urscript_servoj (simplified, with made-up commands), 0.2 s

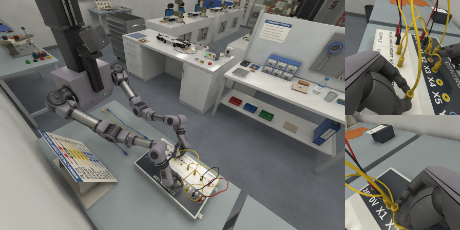R joints 56 -14 41 -33 -56 103, 809 -145 87, 59 40 -70, 39 -90 -19, 0, tips 13 37 124, 21 58 126, 5 45 64, -12 42 57, -28 40 51. L joints 52 -15 59 21 -76 29, 709 -6 89, -16 -70 -70, -98 1 20, 2, tips 13 -34 124, 21 -56 126, 5 -45 64, -12 -43 57, -28 -40 52. Torso joints 338. Base. Camera 902 -507 936, -32 65 -68, 87 50 6
right: servoj([0.9705, -0.2523, 0.7165, -0.5826, -0.9852, 1.8006])
right: rq_move(255)
right: set_thumb([0.013, 0.037, 0.124])
right: set_index([0.021, 0.058, 0.126])
right: set_middle([0.005, 0.045, 0.064])
right: set_ring([-0.012, 0.042, 0.057])
right: set_little([-0.028, 0.040, 0.051])
left: servoj([0.9083, -0.2537, 1.0302, 0.3683, -1.3213, 0.5024])
left: rq_move(251)
left: set_thumb([0.013, -0.034, 0.124])
left: set_index([0.021, -0.056, 0.126])
left: set_middle([0.005, -0.045, 0.064])
left: set_ring([-0.012, -0.043, 0.057])
left: set_little([-0.028, -0.040, 0.052])
set_torso([0.338])
set_base([0.000, 0.000, 0.0000])

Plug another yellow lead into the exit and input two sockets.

right: servoj([0.9701, -0.2533, 0.7155, -0.5853, -0.9842, 1.8024])
right: rq_move(254)
right: set_thumb([0.015, 0.044, 0.122])
right: set_index([0.020, 0.050, 0.123])
right: set_little([-0.028, 0.039, 0.051])
left: servoj([0.9078, -0.2539, 1.0320, 0.3675, -1.3224, 0.5031])
left: rq_move(255)
left: set_thumb([0.015, -0.041, 0.123])
left: set_index([0.020, -0.049, 0.123])
left: set_little([-0.028, -0.040, 0.051])
set_base([0.000, 0.000, 0.0001])
